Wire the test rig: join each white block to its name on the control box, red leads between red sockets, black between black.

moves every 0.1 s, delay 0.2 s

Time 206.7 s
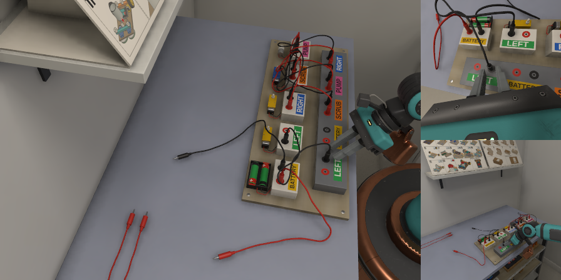C551 R578692398434575489484500599022

R475444502506468485500
R465459503508460483500
R460474504510455483500
R458483505512453484500
R458488505514453486500
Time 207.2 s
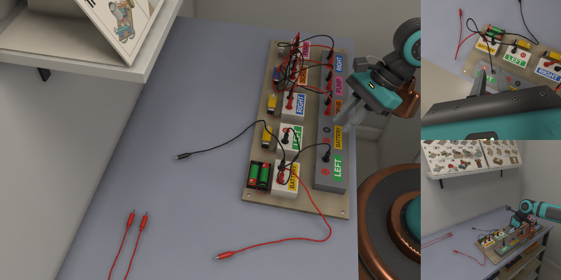C551 R573670399453585476453499588022

R457491505516453488500
R457494506518453491500
R457495506519453493500
R458497506520453496500
R458497505520453498500
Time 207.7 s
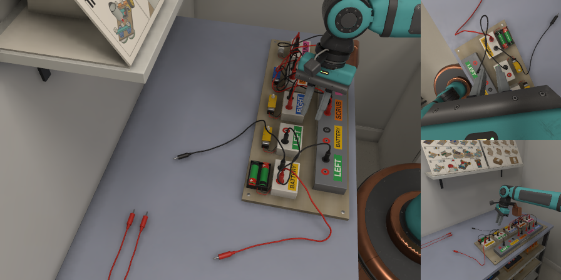C551 R556665401489596476408500540022

R457498506520453502500
R456498506520453504500
R456500506519453507500
R456501505518454510500
R456502506516454513500
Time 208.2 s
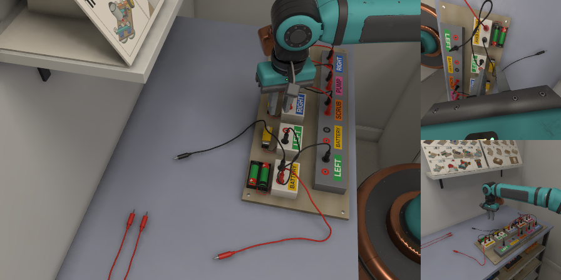C551 R536664404499600505406501467022

R455502505514453515500
R455503506512453517500
R454505505510453519500
R454508505507454520500
R455511504505454521500
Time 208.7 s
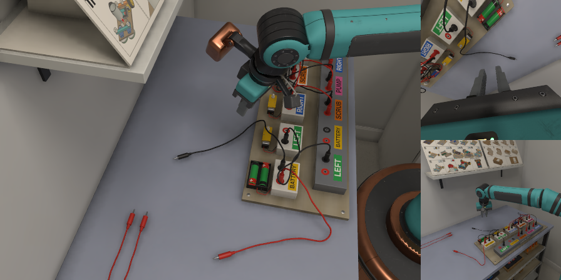C551 R517665406473595517447501415022

R458515503502457520500
R461517503500460520500
R464526503498465518500
R466538503497469516500
R471555502496476512500
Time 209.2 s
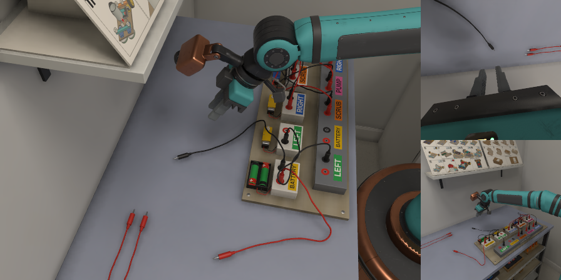C551 R499671407444583496508500400022

R479566501497484508500
R487566499498492505500
R492555499499496503500
R495537498
R497521499
